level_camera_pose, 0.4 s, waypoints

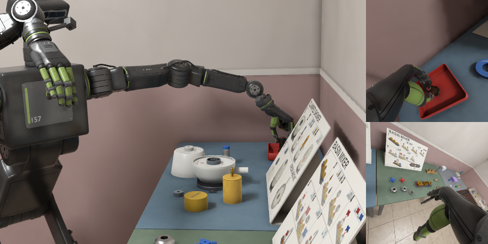R -298 210 1265, 0 100 0, 63 0 -78, 96, tips 15 -12 123, 21 106 124, 4 106 125, -13 107 122, -28 104 102. L 359 524 1997, 0 100 1, -99 0 13, 17, tips 16 -30 124, 24 -62 126, 6 -63 125, -10 -43 56, -22 -42 51. Base. Camera 586, -1 22 98, 100 4 0
R425553566500600500563500422096t500500500i500500500m500500500r500500500l500500500 L590631749500600501401500513017t500500500i500500500m500500500r500500500l500500500 B500500500

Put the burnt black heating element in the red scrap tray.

R426553566 L590631749499600501401499513018t500501500i500498500m500499500l501500500
